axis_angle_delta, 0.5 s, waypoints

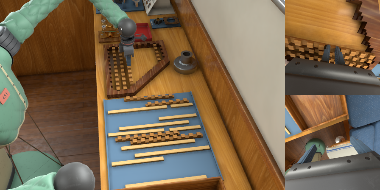R 568 -609 1074, 0 0 -100, 0 -100 0, 110. L 663 306 888, 0 -1 -100, 11 -99 1, 16. Base. Camera 706 -942 1871, 2 71 -70, 100 -2 0

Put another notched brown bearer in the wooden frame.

right position: 0.0 0.0 0.0
left position: -0.1 0.3 -0.5; gripper: 0.0
